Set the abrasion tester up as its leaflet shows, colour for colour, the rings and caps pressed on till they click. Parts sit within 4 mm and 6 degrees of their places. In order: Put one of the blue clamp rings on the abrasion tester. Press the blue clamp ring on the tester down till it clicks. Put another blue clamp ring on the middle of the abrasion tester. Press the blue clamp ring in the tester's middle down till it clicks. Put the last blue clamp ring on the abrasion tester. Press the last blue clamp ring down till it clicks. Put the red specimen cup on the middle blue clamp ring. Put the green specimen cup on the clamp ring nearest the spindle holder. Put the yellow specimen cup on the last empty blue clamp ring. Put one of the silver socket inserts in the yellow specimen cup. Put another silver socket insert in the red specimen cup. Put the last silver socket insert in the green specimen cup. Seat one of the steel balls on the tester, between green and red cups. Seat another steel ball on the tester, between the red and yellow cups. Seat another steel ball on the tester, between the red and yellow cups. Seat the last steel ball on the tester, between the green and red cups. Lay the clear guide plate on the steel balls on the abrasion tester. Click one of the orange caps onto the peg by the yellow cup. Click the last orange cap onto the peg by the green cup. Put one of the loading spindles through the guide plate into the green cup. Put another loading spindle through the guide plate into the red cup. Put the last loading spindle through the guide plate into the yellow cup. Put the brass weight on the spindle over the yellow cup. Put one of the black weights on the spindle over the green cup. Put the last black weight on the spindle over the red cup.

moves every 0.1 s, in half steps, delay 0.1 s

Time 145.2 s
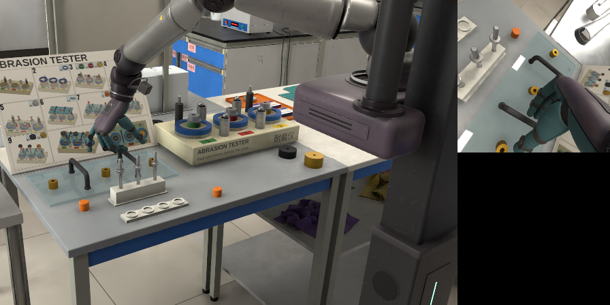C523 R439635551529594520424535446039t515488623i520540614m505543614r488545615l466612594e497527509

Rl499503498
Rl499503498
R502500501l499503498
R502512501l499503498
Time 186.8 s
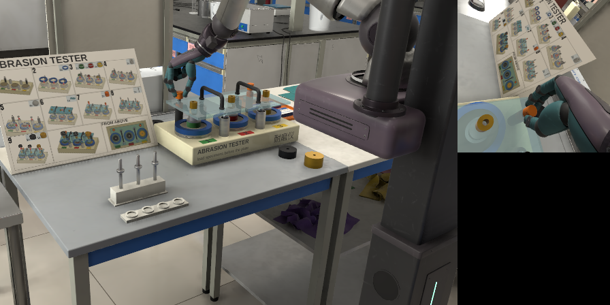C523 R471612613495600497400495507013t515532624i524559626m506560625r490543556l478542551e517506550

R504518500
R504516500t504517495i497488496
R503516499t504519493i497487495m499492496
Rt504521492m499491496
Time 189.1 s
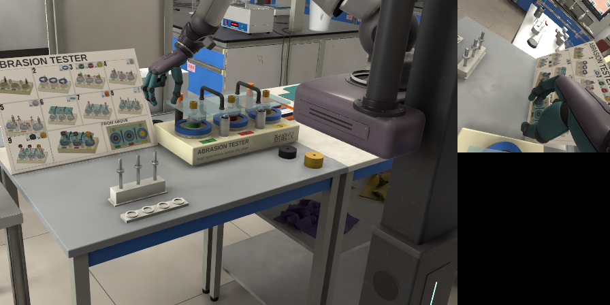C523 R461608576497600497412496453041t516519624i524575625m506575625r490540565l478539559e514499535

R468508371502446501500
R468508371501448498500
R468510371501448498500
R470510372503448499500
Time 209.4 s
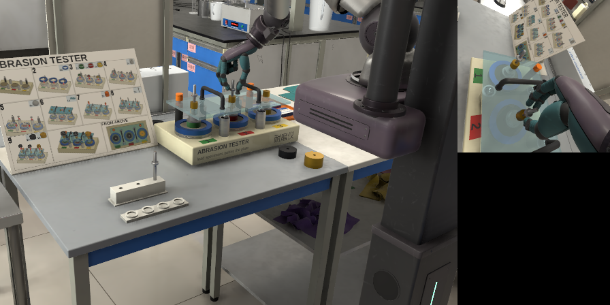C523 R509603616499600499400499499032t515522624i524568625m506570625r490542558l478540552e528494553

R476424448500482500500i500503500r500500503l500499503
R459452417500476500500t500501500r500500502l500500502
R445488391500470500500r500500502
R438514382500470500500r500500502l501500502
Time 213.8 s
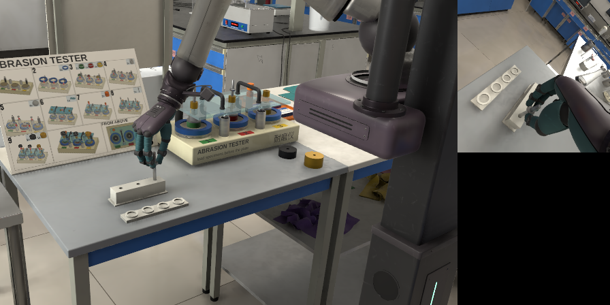C523 R462630528501600500431500428010t515535624i524560625m506560625r490540562l479539556e506502516

Rr500500497l500500498
Rr500500497l500500498
R503494499
R503480499t501513496r500501497l500501498
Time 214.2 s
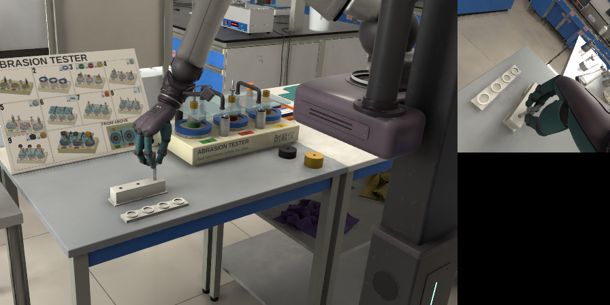C523 R462630528501600500431500428009t515535624i525559626m506559624r490540559l479540554e506502516

R502458501
R504428502502504501500e526452476
R508402508502508501500i498493497m500495498r500501499l500501498
R517384521500516500500
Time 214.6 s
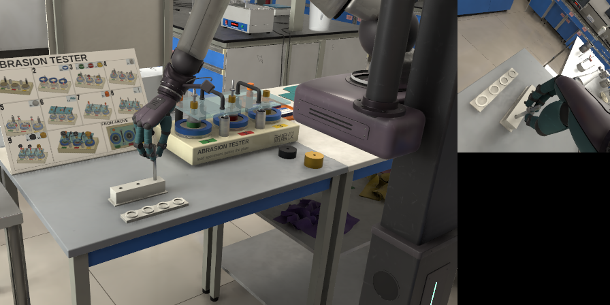C523 R462623529500600500430500428009t515535624i525560626m506559624r490541557l478541552e508499515

R531378539500522500500
R548386566500526500500r499502499
R563402586500526500500
R575426604500528500500
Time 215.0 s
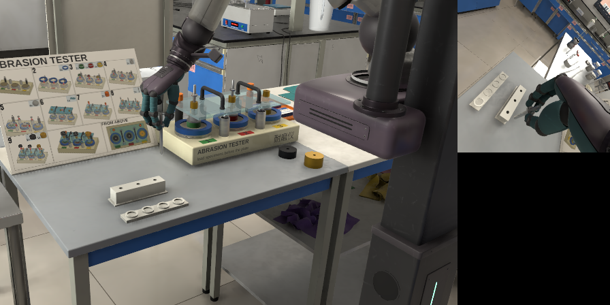C523 R468604537500600500422500438009t515535624i524560625m506559625r490543556l478542551e519483513

R582444614500528500500
R584458619500528500500
R585464621500528500500
R587466622500528500500
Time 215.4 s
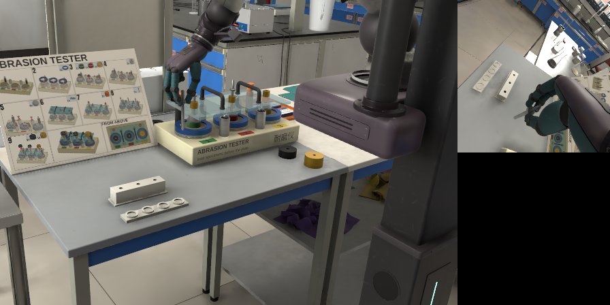C523 R480596555500600500413500450009t515535624i524560625m506559625r490543556l478542551e526478519

R589468623500528500500
R589468621500528500500e519500547
R589468623500528500500
R589468623500528500500
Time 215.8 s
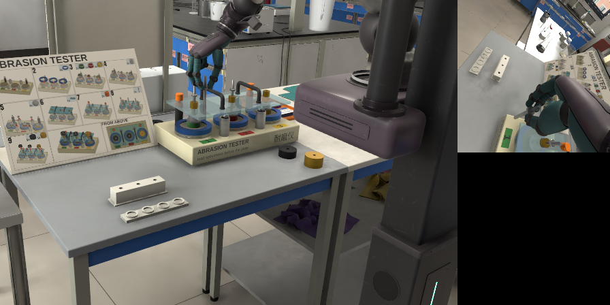C523 R494591574500600500407500464009t515535624i524560625m506559625r490543556l478542551e529477527

R589468623501528498500
R589468623500528500500
R587468622500528500500
R589468623500528500500
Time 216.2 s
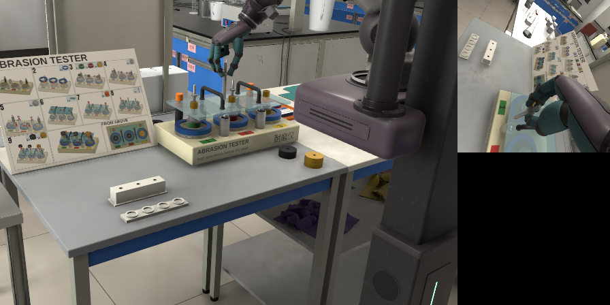C523 R507587593500600500402500478009t515535624i524560625m506559625r490543556l478542551e532479536

R588470620500526500500
R589468621500528500500
R588468620500528500500
R588468620500528500500
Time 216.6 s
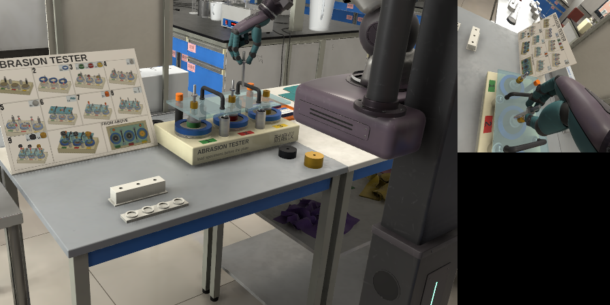C523 R520582612500600500400500493009t515535624i524560625m506559625r490543556l478542551e536482546

R586470620500526500500
R581478611501524498500
R571488598500522500500
R553510573502520501500
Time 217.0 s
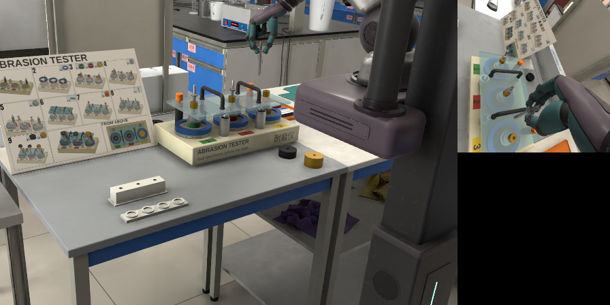C523 R531579628500600499400500505009t515535624i524560625m506559625r490543556l478542551e539485554

R536526548502516501500
R520528524
R509518510
hold
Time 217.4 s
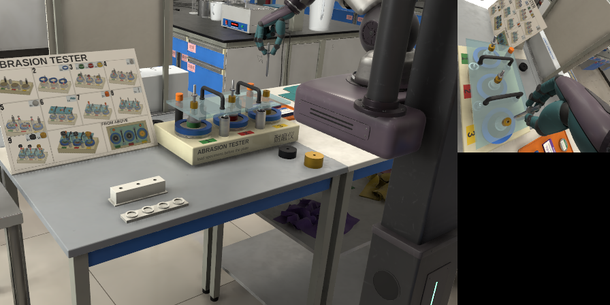C523 R537582636500600500401500513009t515535624i524560625m506559625r490543556l478542551e542490561

hold
R503500499
hold
R503502497
R505520498498502504500
R508540497499502506500
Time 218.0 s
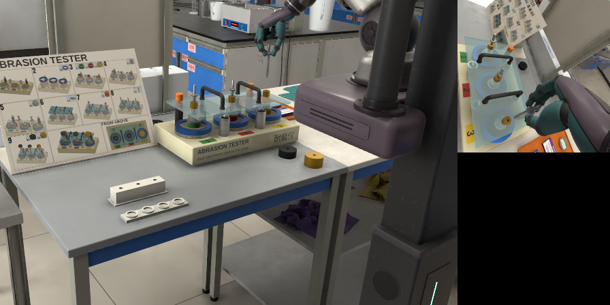C523 R537583636500600500401500513009t515535624i524560625m506559625r490543556l478542551e542491562

R510552498
R507552499500500504500t501512496i498492497
R505544498
R502534496
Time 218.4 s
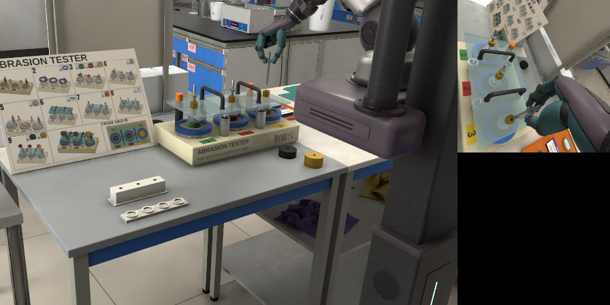C523 R538590636497600500401497514009t515535624i524559625m506559625r490543556l478542551e542494565

R502522496
hold
hold
hold
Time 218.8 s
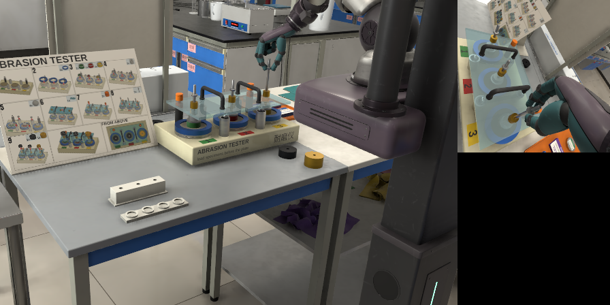C523 R538594636497600499401497514010t515534624i524559625m506559625r490543556l478542551e542496566

hold
R501512498
R501528498
R501542498
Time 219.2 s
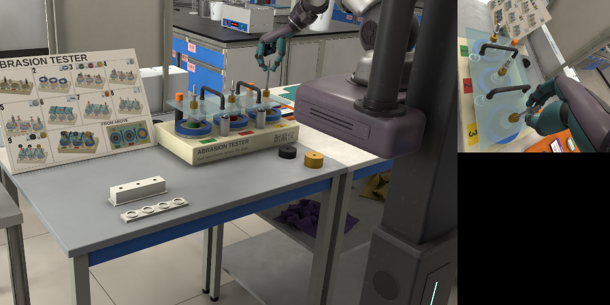C523 R538595636497600500401497514010t515534624i524559625m506559625r490543556l478542551e542497567

R500550500
R501550498
R501546498
R501536498
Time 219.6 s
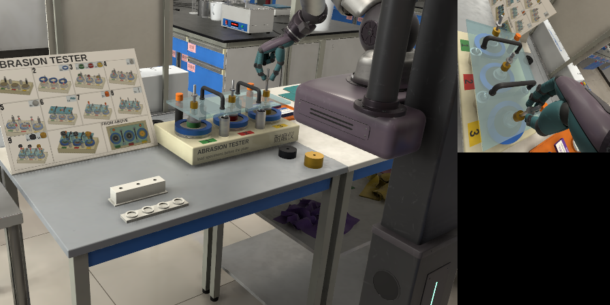C523 R537602636497600499401497514010t515534624i524559625m506559625r490543556l478542551e542500569

R501526498
R501516498
hold
hold
